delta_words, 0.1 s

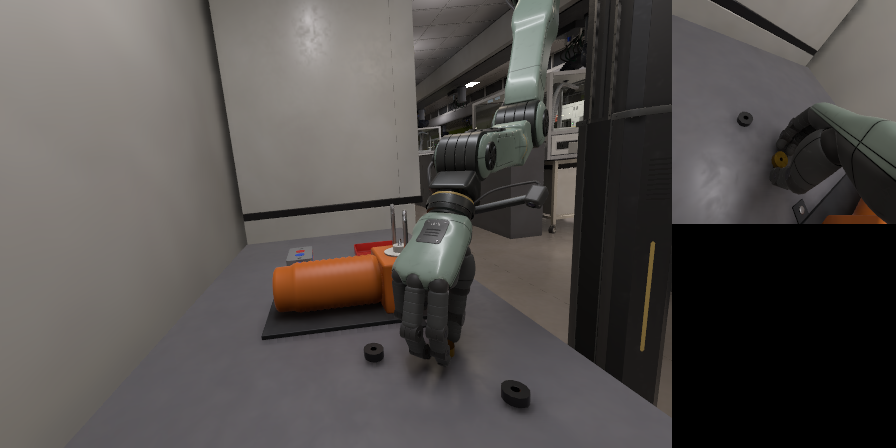R 119 237 362, 0 100 0, -71 0 -71, 33, tips 19 31 149, 31 83 150, 8 82 150, -13 48 80. Camera 260, -2 19 98, 100 10 0

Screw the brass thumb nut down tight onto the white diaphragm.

R down 4 tipaway 0 close 1t500500500m500500500r500500500
